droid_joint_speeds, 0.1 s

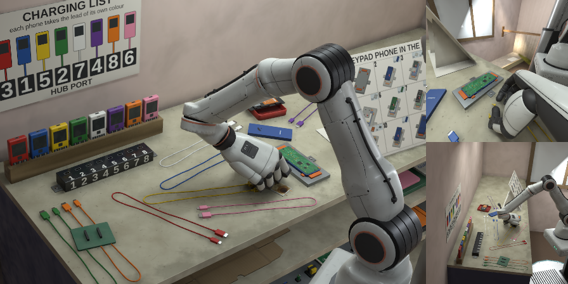R joints 11 31 104 -65 98 162, 456 -265 -1, 2 -52 -85, -100 -7 2, 5, tips 25 48 154, 25 87 157, 9 61 105, -14 57 94, -30 55 85. Torso joints 421. Camera -144 1156 1139, 39 -72 -57, -85 -52 8

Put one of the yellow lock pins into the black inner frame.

[0.00, 0.04, -0.08, 0.00, 0.14, -0.14, 0.96, 0.000, 0.000, 0.000, 0.000, 0.000, 0.000, 0.000, 0.000, 0.000, 0.000, 0.000, 0.000, 0.000, 0.000, 0.000, 0.001]
